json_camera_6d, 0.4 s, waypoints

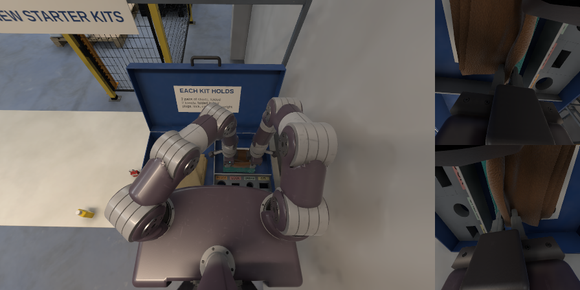R 192 105 956, 0 56 83, -2 -83 56, 19. L 57 102 960, 0 54 84, 1 84 -54, 17. Base. Head 0 62. Camera 1749, 0 -47 -88
{"right": {"position": [0.192, 0.105, 0.956], "rotation": [-1.000, 0.017, -0.012, -0.021, -0.831, 0.556], "gripper": 0.019}, "left": {"position": [0.057, 0.102, 0.960], "rotation": [1.000, -0.012, 0.003, 0.012, 0.840, -0.542], "gripper": 0.017}, "base": [0.000, 0.000, 0.000], "head": [-0.001, 1.084]}

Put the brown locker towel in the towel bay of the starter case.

{"right": {"position": [0.192, 0.108, 0.951], "rotation": [-1.000, 0.017, -0.010, -0.019, -0.781, 0.624], "gripper": 0.034}, "left": {"position": [0.056, 0.106, 0.955], "rotation": [1.000, -0.013, 0.002, 0.012, 0.793, -0.609], "gripper": 0.032}, "base": [0.000, 0.000, -0.001], "head": [-0.002, 1.084]}
